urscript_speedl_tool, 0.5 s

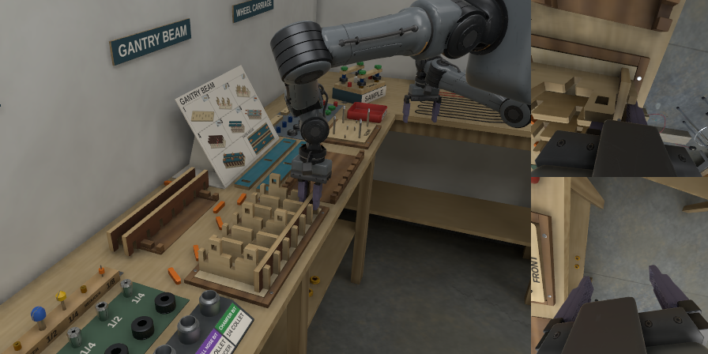R 554 621 1656, 0 100 0, 100 0 1, 94. L 109 647 1103, -3 100 -7, 91 0 -41, 28. Base. Camera 1551, 0 46 89, 100 1 0

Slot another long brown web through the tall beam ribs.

speedl(in_tool([0.000, 0.000, 0.000, 0.00, 0.00, 0.00]), a=5) # right
rq_move(0) # right
speedl(in_tool([-0.011, 0.001, -0.138, 0.00, 0.00, 0.00]), a=5) # left
rq_move(180) # left
set_base([0.000, 0.000, 0.000])
